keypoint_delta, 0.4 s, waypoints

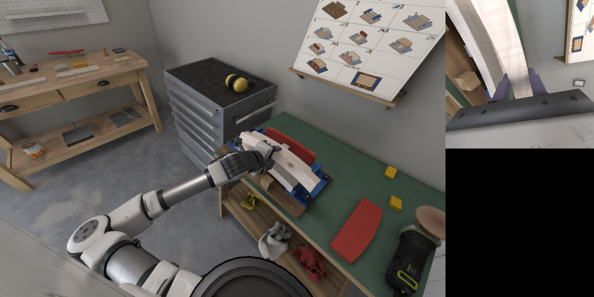R 189 461 435, 71 39 59, 30 -92 25, 37. Base. Head 22 45. Camera 663, 0 71 71, 100 0 0

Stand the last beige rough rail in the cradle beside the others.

R429621517529387526496452499 B500500500 E500500
